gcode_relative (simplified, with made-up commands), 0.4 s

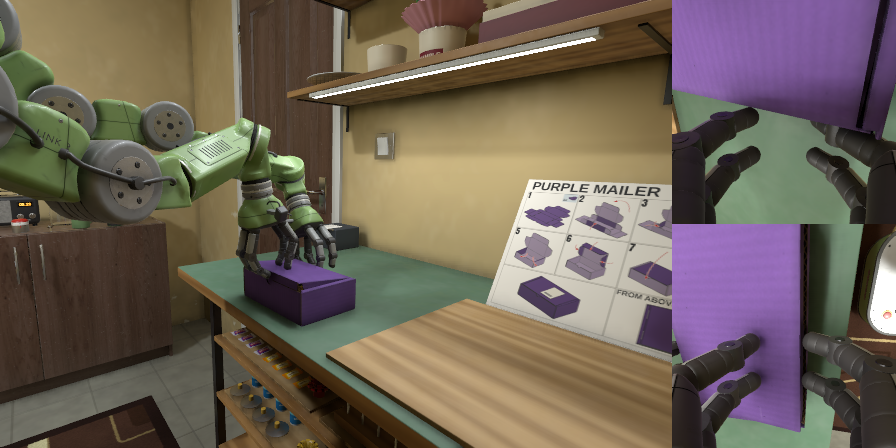R 499 15 925, 18 1 -98, -98 -1 -18, 34, tips 18 -26 146, 18 23 145, -18 23 145, -18 -28 146. L 646 48 891, 0 -50 -87, -1 87 -50, 41, tips 18 28 147, 18 -28 147, -18 -28 147, -18 28 147. Base. Camera 115 -653 1136, 63 76 -16, 77 -64 1

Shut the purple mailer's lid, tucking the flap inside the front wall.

T1 G91 G1 X-1.8 Y0.0 Z-10.5 A-0.1 B1.5 C0.0 S40.0
T1 M100 (thumb) 0.0 -1.9 1.1
T1 M100 (index) 0.0 4.0 1.1
T1 M100 (middle) 0.0 4.5 1.5
T1 M100 (ring) 0.0 -0.8 1.2
T2 G91 G1 X0.0 Y0.0 Z0.0 A0.0 B0.0 C0.0 S40.8
